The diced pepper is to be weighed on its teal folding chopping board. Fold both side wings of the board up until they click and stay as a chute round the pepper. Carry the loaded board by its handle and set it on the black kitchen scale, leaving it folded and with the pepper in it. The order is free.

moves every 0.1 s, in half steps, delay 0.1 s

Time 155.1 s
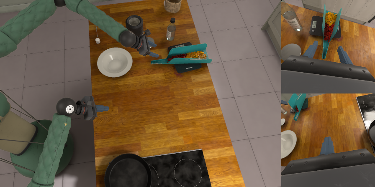C566 R458765349574564520526500403000e368771228 L525774444574566511514500401066e380726511

hold
hold
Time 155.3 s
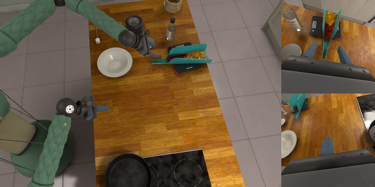C566 R458765349574564520526500403000e368771228 L525774444574566511514500401066e380726511

hold
hold
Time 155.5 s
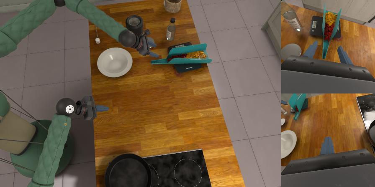C566 R458765349574564520526500403000e368771228 L525774444574566511514500401066e380726511

done
